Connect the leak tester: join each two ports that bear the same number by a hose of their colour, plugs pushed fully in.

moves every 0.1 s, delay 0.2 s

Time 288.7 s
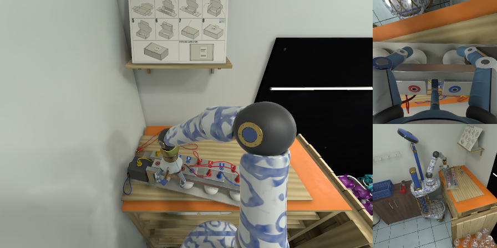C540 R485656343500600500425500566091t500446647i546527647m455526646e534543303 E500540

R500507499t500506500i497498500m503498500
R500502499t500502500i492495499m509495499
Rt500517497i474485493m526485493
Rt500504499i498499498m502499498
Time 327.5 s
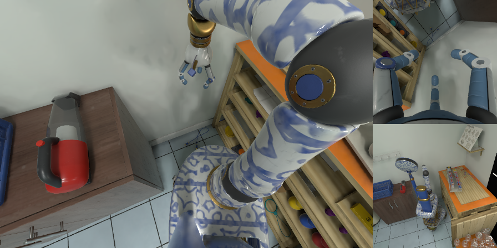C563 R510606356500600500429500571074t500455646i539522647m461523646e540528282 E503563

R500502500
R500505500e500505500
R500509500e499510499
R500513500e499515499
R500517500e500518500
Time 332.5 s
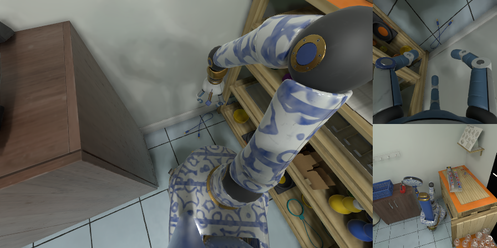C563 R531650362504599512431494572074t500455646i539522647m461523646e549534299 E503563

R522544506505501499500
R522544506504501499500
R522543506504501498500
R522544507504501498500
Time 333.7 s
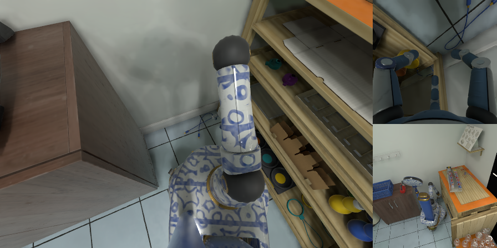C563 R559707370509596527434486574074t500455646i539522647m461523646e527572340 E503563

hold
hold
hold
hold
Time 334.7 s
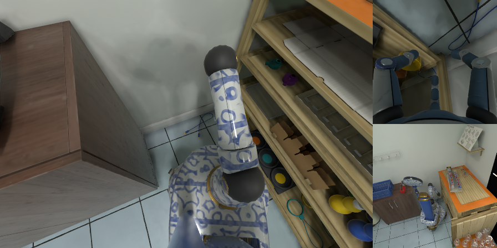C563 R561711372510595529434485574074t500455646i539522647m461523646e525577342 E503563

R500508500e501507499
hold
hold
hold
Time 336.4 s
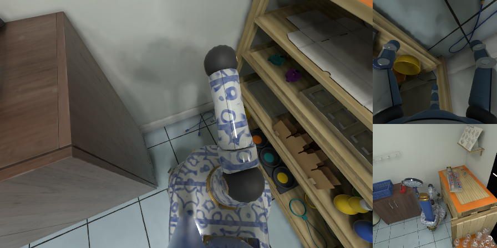C563 R561711371511595528433486573141t500422647i568539647m432540647e525576342 E503563

R502510480490495495500t500507500i490494500m509494500
R503509479489494494500t500505500i490494500m509495500
R503508478489493494500t500504500i490494500m509495500
R504507478489493494500t500505500i490494500m509495500
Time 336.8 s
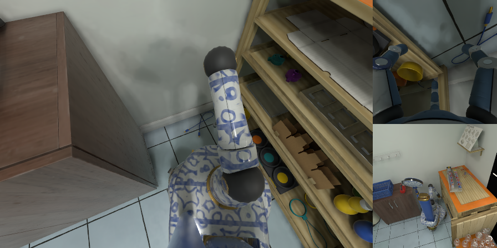C563 R563715362516598515427502569112t500435647i555531647m444532647e525578342 E503563

R505507478489493493500t500507500i490494500m510495500
R507506479489492492500t500508500i490494500m510494500
R507504479489491492500t500509500i490494500m510494500
R508503481489491492500t500508500i490494500m510494500
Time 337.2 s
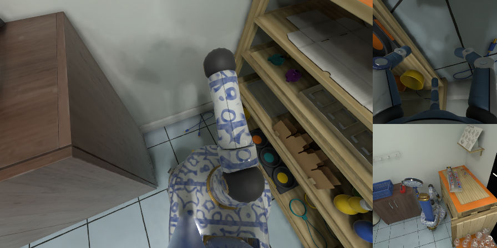C563 R565718352526597502421520558089t500443647i542524647m456526647e525580343 E503563

R509502483489491491500t500508500i489494500m510494500
R510500485490490491500t500509500i489494500m511494500
R510499486490489491500t500512500i489494500m511494500
R510498489491488490500t500512500i489494500m511493500
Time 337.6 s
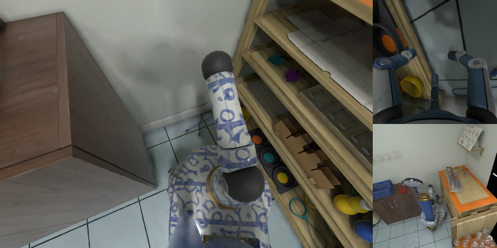C563 R570718344539592491417538541063t500453647i530517647m468518647e523583344 E503563

R510498492492488490500t500512500i493496500m511493500
R510497495493488490500t500513500i495497500m506497500
R510496498493487490500t500513500i496498500m505497500
R509496501494486490500t500505500i496498499m504498499
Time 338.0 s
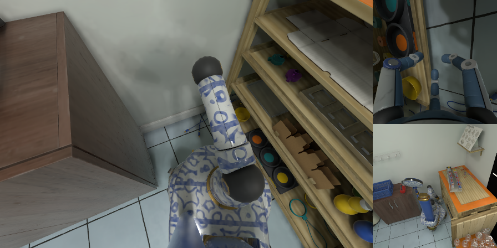C563 R575717340553584489419554521035t500469647i520511647m480511647e515588343 E503563

R508495504495486490500t500513494i481489490m519489490
R506494506496486491500t500504500i499500500m501500500
R505494509497486491500t500508497i492495496m508495496
R503495511498486491500t500498503i509505504m491505504
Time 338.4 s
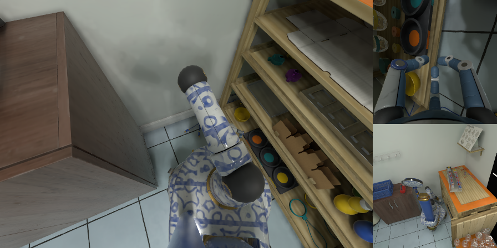C563 R579715342566575495425566499009t500482644i509505643m491505643e502595340 E503563

R501495514499486491500t500498502e463525480
R499494516500486491500t500497502i507504503e463528476
R497494516501486492500m497502501e462530471
R495494517502485493500e464532467
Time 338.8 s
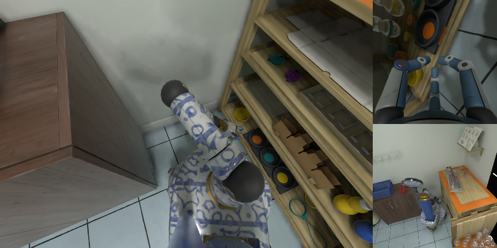C563 R580712348575565509436575483022t500481647i516509646m484509646e487605332 E503563

R494493518502486493500
R492494519503487493500
R490495519503487494500
R488494519504487495500
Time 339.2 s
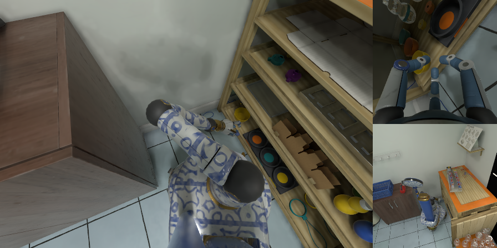C563 R577709357578557527449582473023t500480647i517510646m483510647e476614321 E503563

R487494519504488496500
R486494518505488496500
R485494516505489497500e493503491
R485494515505490497500
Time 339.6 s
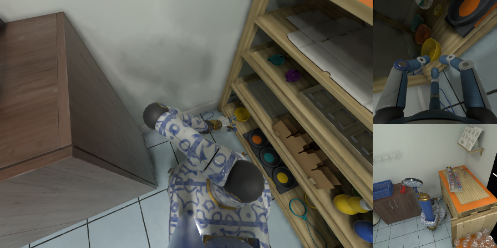C563 R572706366575550545461587470023t500480647i517510646m483510647e474614319 E503563

R486494514505490497500
R486495513505491498500
R487495512505492498500
R490496508503494499500
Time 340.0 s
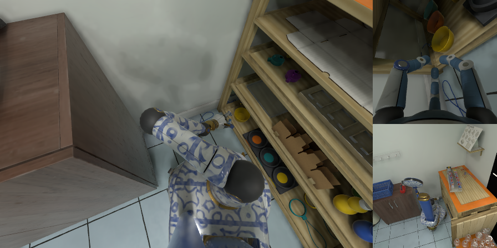C563 R565704372569543558468590471023t500480647i517510646m483510647e472616315 E503563

hold
R500500500501500500500
R501500500
hold
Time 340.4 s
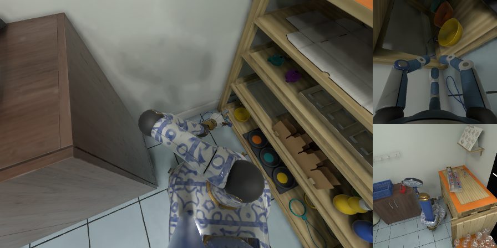C563 R562703374566541563470591472023t500480647i517510646m483510647e471617314 E503563

hold
R503500503
R507501507500500499500
R513503512501500499500
R518503516501500499500
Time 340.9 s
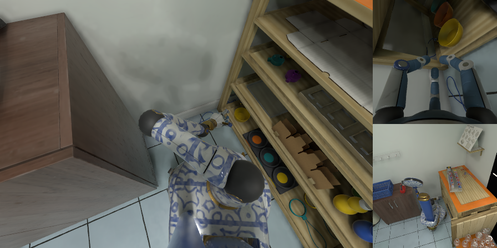C563 R563703375566540563470592473023t500480647i517510646m483510647e472618316 E503563

R520503518501500498500e513513514
R520504518501499498500e513514513
R519504518501499499500e515513514
R518504518501499499500
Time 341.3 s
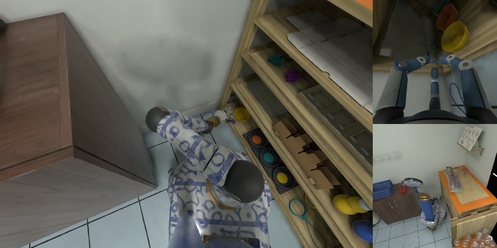C563 R571704383567538564473593474023t500480647i517510646m483510647e478623322 E503563

R518504517
R518505516500500499500
R516505516499500499500
R515506515498499499500
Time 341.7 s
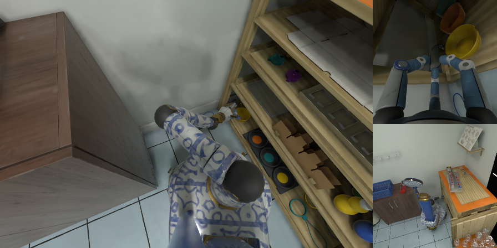C563 R579706390568536564474593475023t500480647i517510646m483510647e484627328 E503563

R514506514497498500500
R513506514497499501500
R512507513497499501500
R512507512497499500500
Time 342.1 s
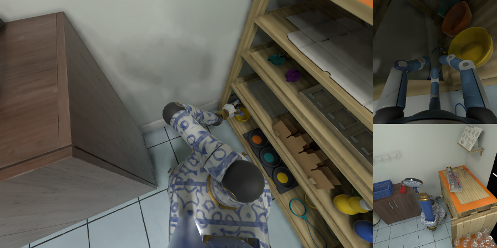C563 R586709397567538564476593471023t500480647i517510646m483510647e492629333 E503563

R513506513497499500500
R512506512497499500500e515504508
R509504509497499500500e510504505
R505503506
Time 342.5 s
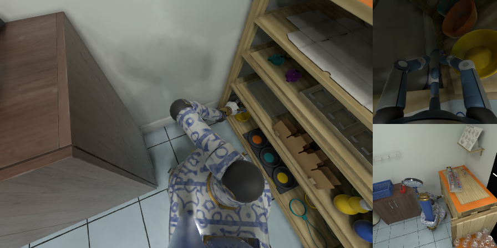C563 R591712403566541563476591467023t500480647i517510646m483510647e498631337 E503563

R502501503
hold
hold
hold
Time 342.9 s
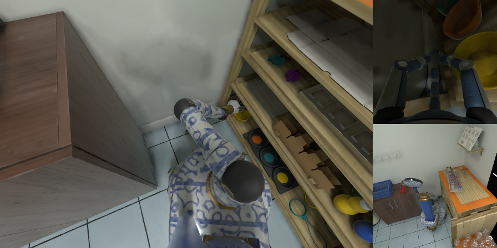C563 R593713405566542562476590465023t500480647i517510646m483510647e500631338 E503563

R500500500
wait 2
R502501502t500503499i497498499m503498499
R504502505499499500500t500510496i489493494m511493494
R507503509498499500500t500503499i496498499m504498499
R509504512497499501500t500508497i490494495m511494495
